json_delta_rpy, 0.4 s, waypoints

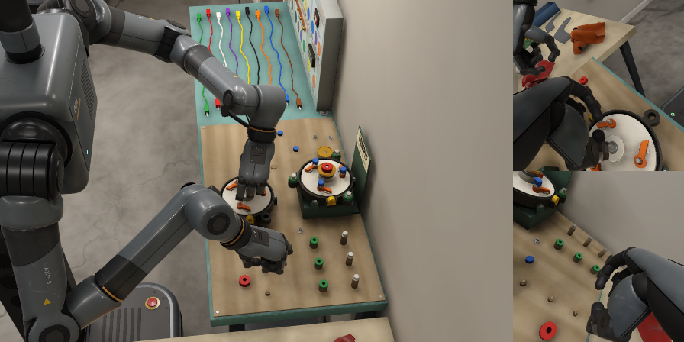R 465 -232 101, 0 0 -100, 100 -3 0, 8, tips 17 29 108, 25 64 109, 6 44 75, -13 40 66. L 443 -11 81, -10 11 -99, 18 98 9, 4, tips 17 -32 108, 25 -60 109, 6 -45 68, -13 -42 60. Base. Camera 368 -922 1148, 7 67 -74, 99 -10 1

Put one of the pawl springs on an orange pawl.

{"right": {"position": {"x": 57.8, "y": 74.5, "z": -20.0}, "rotation": {"roll": -0.1, "pitch": -0.2, "yaw": -3.8}, "thumb": {"thumb_x": -0.8, "thumb_y": 0.1, "thumb_z": 0.1}, "index": {"index_x": -0.3, "index_y": 0.1, "index_z": 0.0}, "middle": {"middle_x": 0.0, "middle_y": 0.0, "middle_z": 0.1}, "ring": {"ring_x": -0.3, "ring_y": 0.8, "ring_z": -0.9}}, "left": {"position": {"x": -0.9, "y": 90.5, "z": 30.0}, "rotation": {"roll": -1.9, "pitch": -1.4, "yaw": 28.3}, "grip": 0.03, "thumb": {"thumb_x": 0.4, "thumb_y": -1.4, "thumb_z": -0.1}, "index": {"index_x": -0.1, "index_y": -0.1, "index_z": 0.0}, "middle": {"middle_x": 0.0, "middle_y": 1.1, "middle_z": 6.5}, "ring": {"ring_x": 0.1, "ring_y": 1.3, "ring_z": 6.2}}, "base": {"forward": -0.1, "left": 0.0, "turn_left": 0.0}}
